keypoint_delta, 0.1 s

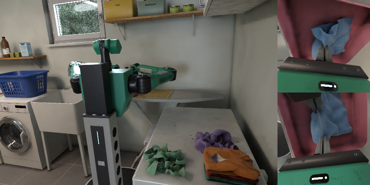R -89 435 1868, -21 94 28, 27 -22 94, 2. L -180 436 1893, 30 95 13, 27 -21 94, 2. Base. Camera 551, -2 26 97, 100 6 0

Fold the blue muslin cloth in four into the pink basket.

R496513481501499507501497507 L494514482501499501503497510 B500500500
